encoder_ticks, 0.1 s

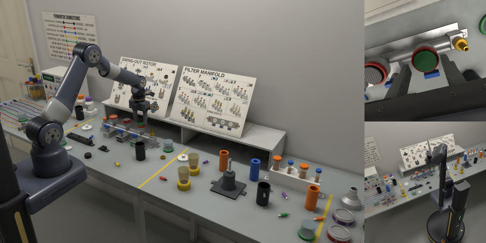R joints 7 48 72 0 60 -6, 585 -59 131, 0 0 -100, -1 -100 0, 54. Torso joints 576. Base. Camera -588 -1071 853, 76 48 -43, 53 -85 -1
2122,2592,2866,2051,2732,1979,54,576,0,0,2048

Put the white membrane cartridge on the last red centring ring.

2103,2551,2909,2050,2732,1978,54,576,0,0,2048
